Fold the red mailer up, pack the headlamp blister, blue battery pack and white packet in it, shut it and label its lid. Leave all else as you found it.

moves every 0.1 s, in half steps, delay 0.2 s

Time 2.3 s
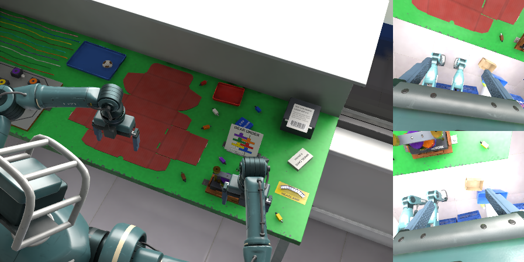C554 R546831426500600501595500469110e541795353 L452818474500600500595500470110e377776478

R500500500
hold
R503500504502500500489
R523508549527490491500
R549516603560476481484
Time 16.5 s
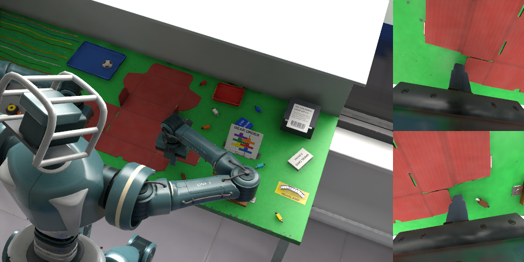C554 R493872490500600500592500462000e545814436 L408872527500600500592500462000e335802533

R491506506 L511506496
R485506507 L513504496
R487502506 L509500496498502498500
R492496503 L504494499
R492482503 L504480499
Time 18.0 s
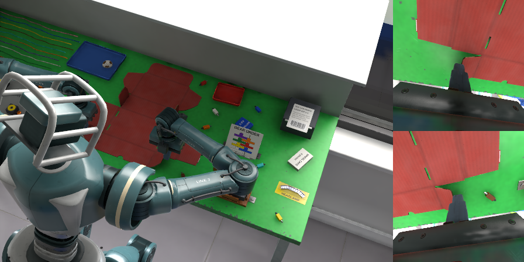C554 R489868492494600502592506461000e544813437 L412868525506600497592493461000e335801533

R494512503510502525500 L508512499490498475500
R483492507507500517500 L517490493493498483500
R477484510504500511500 L519484493496500489500
R478474512 L523474490
R473466511500500500500 L526466487500500500500
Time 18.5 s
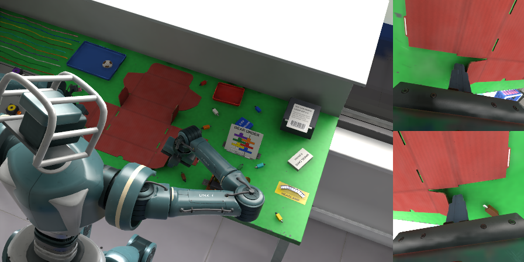C554 R491876491471595512587532463000e546816421 L411876526529595487587468464000e321808525

R462468515 L538468483e537480524
R456472518 L544472482e541486525
R451480521 L547478479e549490526
R447488522 L551488479e551500525
R445502524 L553504478e555504525
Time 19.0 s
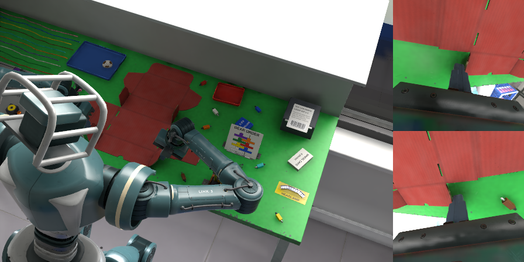C554 R482868494468594513586534463000e546816428 L419868522532594486587465464000e327805529

R447516524 L555518478
R451536521 L551536479
R458550516 L542546482
R471540509501500504500 L527536489499500496500
R491516504
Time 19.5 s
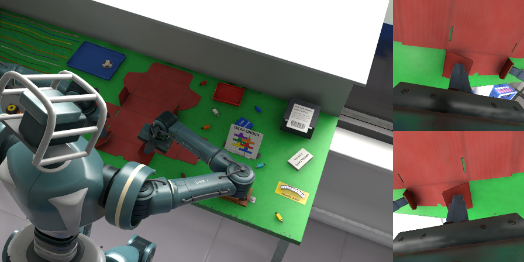C554 R470869500469594513587534463000e541819443 L431869517532594486587466464000e342807535

R513482494497500492500 L487480506503500508500
R536456485490500477500 L462454515508502523500
R563452475488500470500 L438452527514500530500
R574470469488498470500e514454489 L426472531514500530500
R551488479491500481500e510472490 L449490521507500519500e485476497
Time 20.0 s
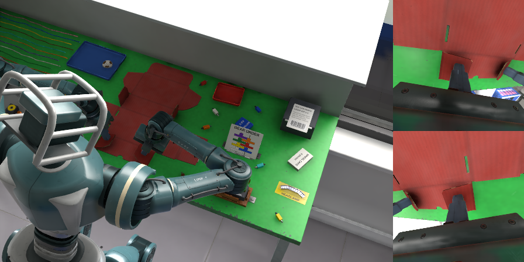C554 R467872501472595511588531463000e540819446 L434872516528595488588469463000e345806536

R521496492 L479496508
R504500499500500498500 L498498500500500502500
R500500500 L500500500
hold
hold
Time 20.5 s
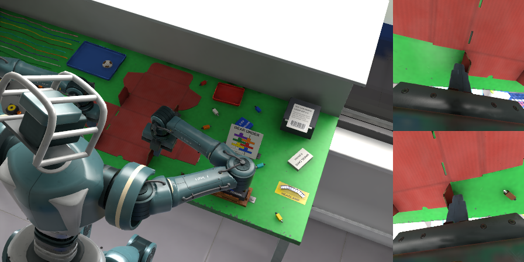C554 R479866496488599504591513461000e542813444 L422866521512599495591487462000e342800536

hold
R514498520501500494510 L493496495510500500510
R527494540501500486513 L488492492520500498513
R533492551503500483500 L484490491524498498500
R530494552505500483521 L484490491522498500512
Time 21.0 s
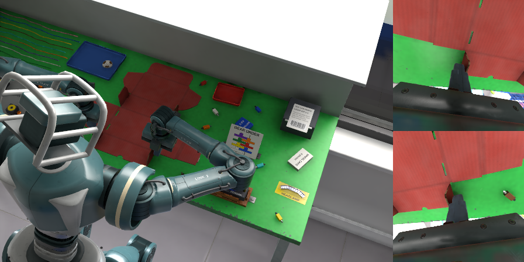C554 R479866496489599505592512461000e542813445 L422866521511599495592488462000e342800536

R518498554508500486500 L484490491522498500500
R504502556510500488533 L484490489524500500506
R491508554512500490500 L480486489526498499500
R481510552515500493538 L482478489524498500500
R477512551513500496500 L496466491
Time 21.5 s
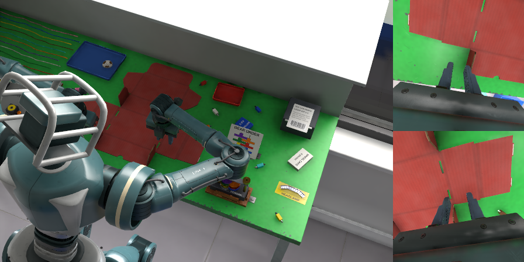C554 R485865511504599510592500462040e538811454 L417863518512598519592496461025e342797535

R478514549513500496534 L515460491
R481516540509500496500 L536474487
R486518527506500497525 L546498484
R489520518 L534524486e549506512
R490522512502500500515 L513542494498500500497
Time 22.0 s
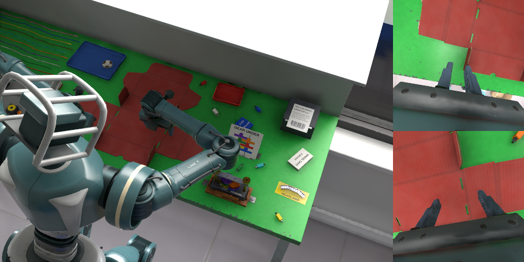C554 R480868524509597521592500462085e532813463 L419856515512595529592500461025e348792537

R490520510 L500552500
R493522507 L496550501500500500497
R497526507 L500530500
R498530502 L506510497500500498497
R500524498
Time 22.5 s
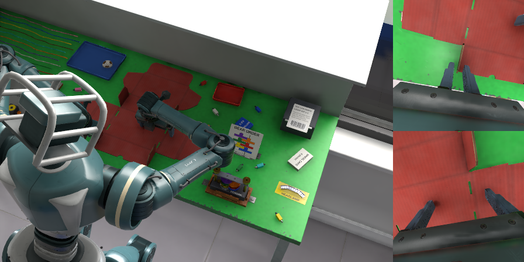C554 R478874527510597522592500461109e529816466 L423866514511595529592501461019e355798538

L502500502500500500497
hold
L500502502500500500497
hold
L500500502500500500497
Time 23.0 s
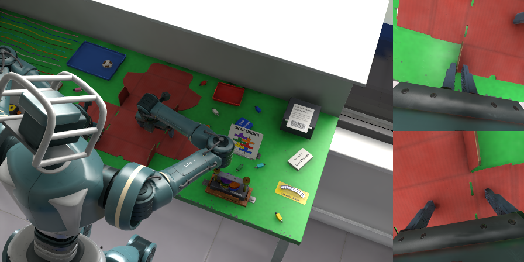C554 R478875528509597523592500461108e528817466 L423867513512595529592500461013e356798538

hold
L500500502498500500497
hold
hold
L503498504
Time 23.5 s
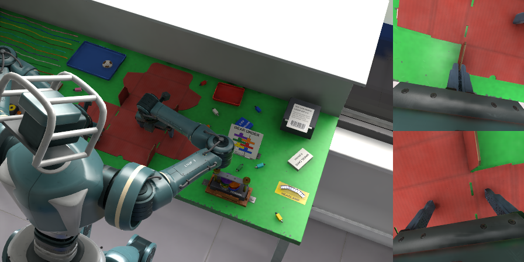C554 R478875528509597523592500461108e528817466 L423867513512595529592500461003e356799538

L505492507
L509480519500500500508
L516470532504500497500
L520466543515500493508
L520474545515500493508
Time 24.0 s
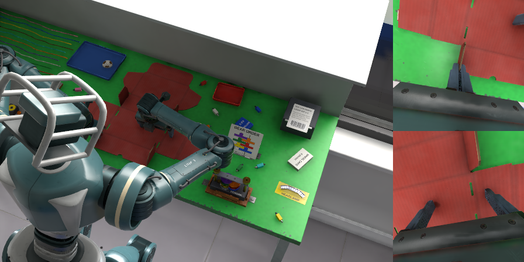C554 R478875528509597523592500461108e528817466 L424865515511596527592500461003e355798538

L521484547483500509500e492500499
L519492547442498527500
L520500545422498532500
L520506543422498530500
R500522498502498498500 L520514541428500529500
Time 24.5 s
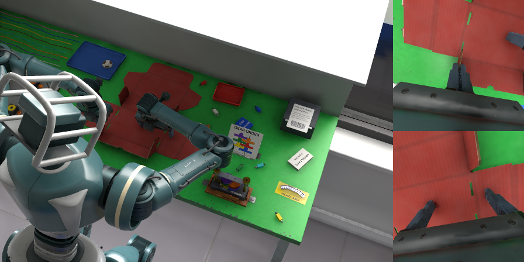C554 R478875528510597523592500461108e528817466 L428860524504599514592502461003e354796538

R500522498509498496500 L517520540434500528500
R500522498517498493500 L514524532443500524500
R502522498521498490500 L510524523456498518500
R502522498523498490500 L506520513470498514500
R500522498521498490500
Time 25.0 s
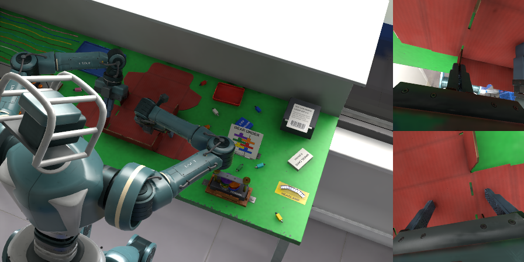C554 R477875528514593533592500461108e529817465 L432863534479584450592500461003e372805539

R500522498513498494500
R499524494508500497500
L502508502500500500500
hold
hold
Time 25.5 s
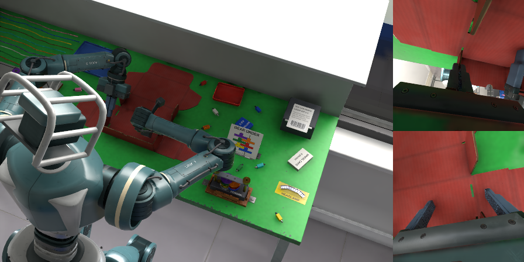C554 R478874529519588544593499462108e530818464 L433864535476578442592500461003e378809538

hold
L500508502502500500511
hold
hold
hold
L501496506511500496506
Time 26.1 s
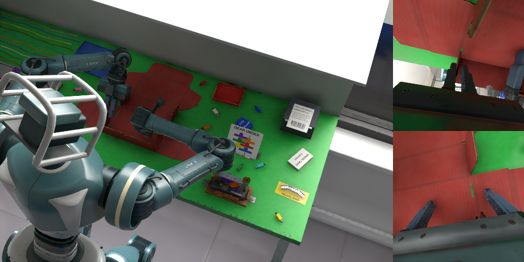C554 R478874529519588544593499462109e530818464 L433865536475578442592500461014e379810537

L504486513532500486500
L508476523551500479506
L512472530559500475500
L517476548555500476503
L527484572545502480500
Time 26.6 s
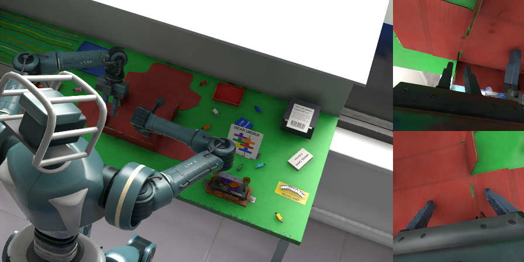C554 R478874529519588544593499462109e530818464 L434862538482590460592501461026e372804539

L537494593534502484500
L542506600519500491500
L538518589504500499497
L530532568491500506500
L523538551483500507500
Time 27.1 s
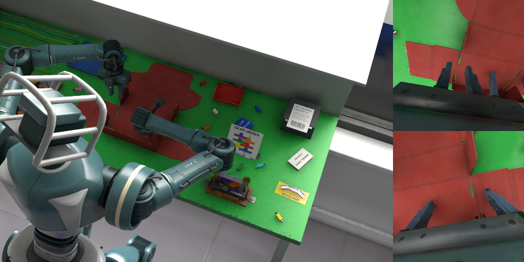C554 R478874528519588544593499462109e530818464 L441858557498600495592500460029e370799539

L519538537483500507497
L514528520489500504500
L509518505496500503497
L504510499
L504504499500500500497
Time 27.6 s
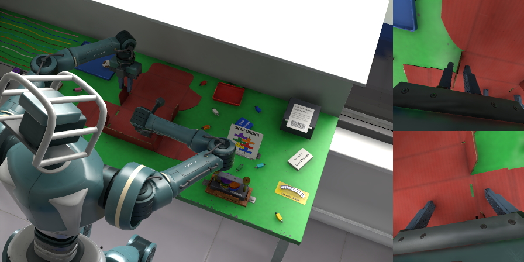C554 R478874528519588544593499462108e530818464 L447866570493599485592500460023e389805535

hold
L500502500500500500497
L500502500
L500502502500500500497
hold
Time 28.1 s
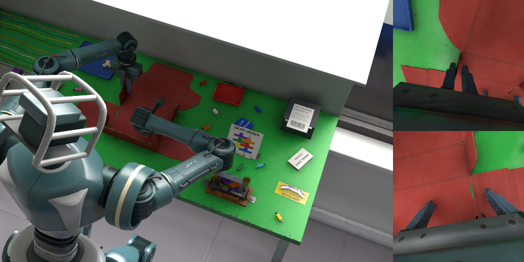C554 R477874528519588544593499462108e530818464 L447867569493599484592500460014e390806535

L502500500498500500497
hold
L500502502500500500497
L500502502
hold
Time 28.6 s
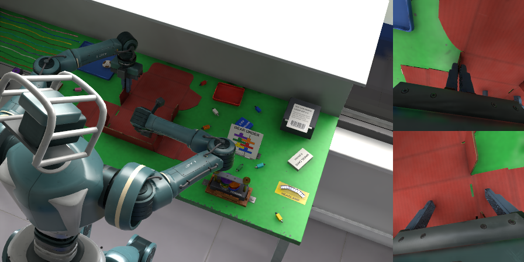C554 R477874528519588544593499462108e530818464 L447867569493598484592500460005e391806535

L500498500
L499492494
L493480483500500500508
L488468470496500501500
L485468460487500504508
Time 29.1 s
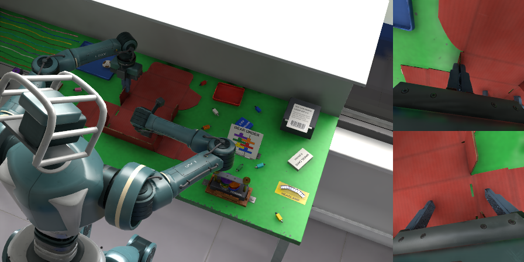C554 R477874528519588544593499463108e530818464 L447866569493599485592501461002e389805535

L484476458485502507500
L490486465504502499500e459482507
L493492473526502487508e427476513
L493496475537502481500e419472510
L494496477539502481500e426476505
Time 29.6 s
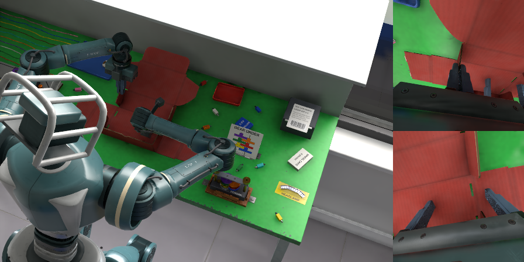C554 R477874528518588544593499463109e530818464 L443861561492599486592502461003e381801537

L491500475547500479500
L490504467556500474500
L487510460564502470500
L487518460564502472500
L490522465558502473500
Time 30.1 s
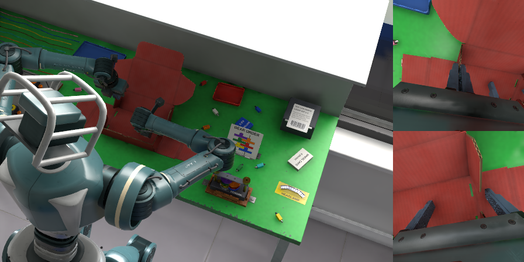C554 R477874528518588544593499463109e530818464 L441860555509596526592501462003e361795539

L493524473547502477500
L497522482532502484500
L502516489515502493500
hold
hold
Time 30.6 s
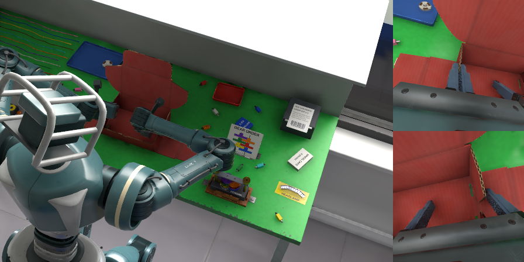C554 R477874528518588544593499463109e530818464 L437863548528569567592500461003e357800539

R504524497
L502510502498502500490
L502510500
L502510498500502500500
L501512496506502499500
L501514494509504496500
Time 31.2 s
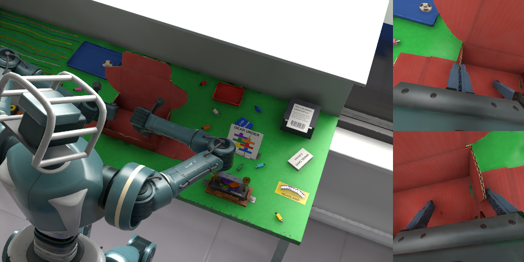C554 R477874528518588544593499463109e530818464 L437863547528567569592500462002e357801539

L501516494513504496500
L501516494513502496500
L503516493509502496500e520504500
L503514495508502499500e525490502
Le520498500
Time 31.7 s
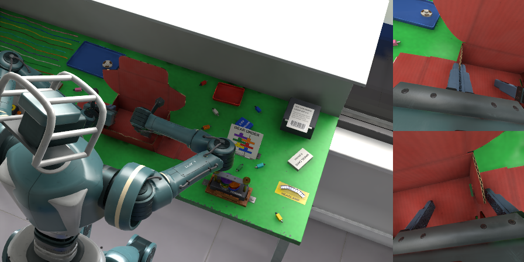C554 R477874528519588544593499463109e530818464 L437864546531559575592500461002e359805539

L501516494504502499500
L501516494
hold
L501516494500504500506
L501516494492504503500
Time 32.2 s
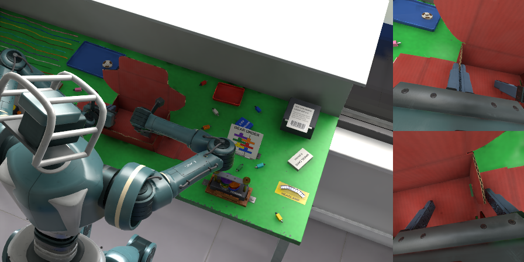C554 R477874528518588544593499463108e530818464 L437864546532555577592501462002e361802539

L501516492483502507500
L499516492474502513500
L501516492470504514500
L501512494472504511500
L501510494477502510500
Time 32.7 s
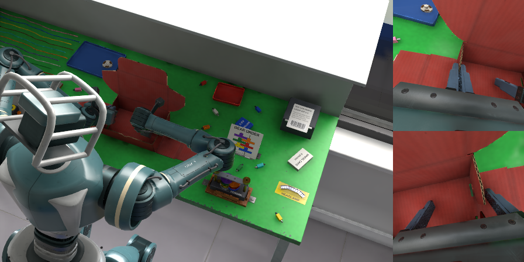C554 R477874528519588544593499463109e530818464 L436865545529565570592500461003e360800539

L501508496485502507500
hold
hold
R503518495504504501483 L502508498498502500490
R503514495504502501469
